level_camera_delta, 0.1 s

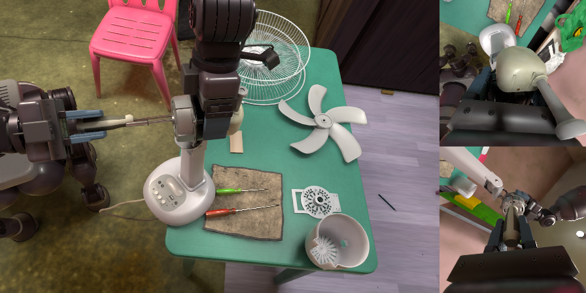R -168 414 277, 97 3 23, -16 -63 76, 25. L 21 393 295, -2 97 -23, 24 -21 -95, 74. Camera 1447, 9 86 51, 99 -10 0

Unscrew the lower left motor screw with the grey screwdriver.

R504498504446499487475 L495497499500499503491
